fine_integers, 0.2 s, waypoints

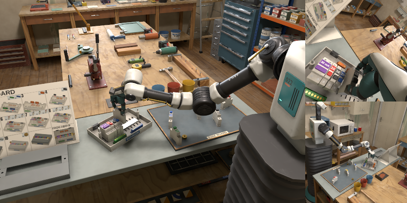R 568 -478 127, 0 1 -100, 60 -80 -1, 25, tips 14 19 124, 15 73 125, 7 45 62, -10 43 56, -22 42 50. Base. Camera 554 555 812, -12 -84 -53, -99 15 -1
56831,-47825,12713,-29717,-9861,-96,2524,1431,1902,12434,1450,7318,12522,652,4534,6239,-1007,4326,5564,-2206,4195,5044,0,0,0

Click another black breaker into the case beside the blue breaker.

56936,-47800,9430,-29734,-9864,-104,1023,1505,3802,12036,1713,5387,12087,654,4452,6295,-1019,4349,5552,-2170,4196,5036,3,-4,2
